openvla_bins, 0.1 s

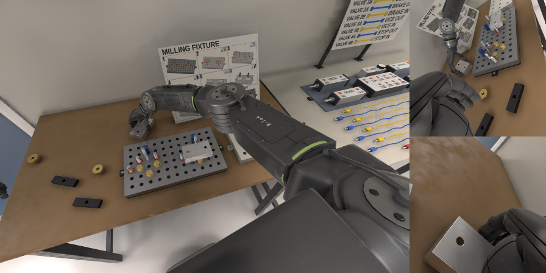R -266 -35 740, -1 61 79, -96 -23 17, 54, tips 13 6 105, 18 72 105, 4 73 105, -10 74 102, -24 72 92. L -472 150 368, 0 61 79, -62 62 -48, 63, tips 12 -2 105, 18 -77 105, 3 -78 105, -11 -78 102, -23 -78 91. Base. Camera 582, 0 -61 -79

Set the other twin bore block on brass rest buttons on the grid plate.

128 128 128 128 128 128 114 129 139 125 128 122 127 128 125 127 128 128 128 128 128 128 128 128 128 128 128 128 199 128 128 128 128 128 128 128 128 128 128 128 128 128 128 128 128 128 128
